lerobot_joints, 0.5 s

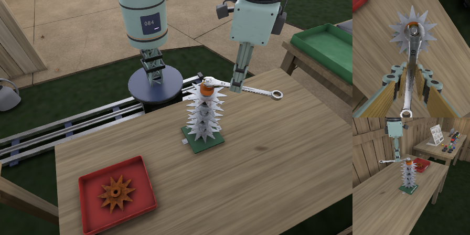R joints 0 52 62 1 67 -44, 1010 3 325, -2 1 -100, -70 72 2, 20. Torso joints 164. Camera 1362 -327 741, -58 21 -79, 40 92 -4
{"j1.pos": 0.0, "j2.pos": 52.0, "j3.pos": 62.5, "j4.pos": 0.5, "j5.pos": 66.7, "j6.pos": -44.4, "grip.pos": 11, "t1.pos": 164.5}

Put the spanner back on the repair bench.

{"j1.pos": 0.6, "j2.pos": 52.6, "j3.pos": 61.1, "j4.pos": 0.0, "j5.pos": 66.6, "j6.pos": -35.4, "grip.pos": 5, "t1.pos": 164.5}
